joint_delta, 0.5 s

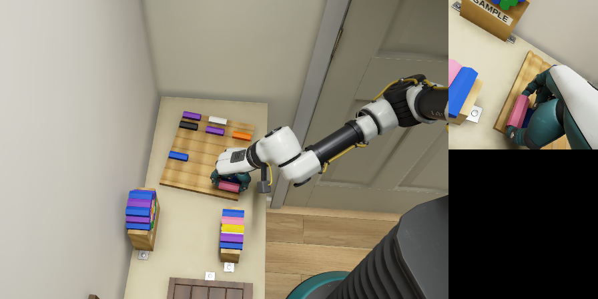R joints -26 40 108 7 -52 57, 338 -439 54, 4 4 -100, 86 -52 1, 31, tips 15 15 124, 15 79 125, 6 44 71, -10 40 63, -21 40 57. Torso joints 452. Camera 533 33 1040, -19 -50 -85, -95 32 2

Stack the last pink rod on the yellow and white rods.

R561426641497321403485t500507499i501492499m500500495r500500495l500501497
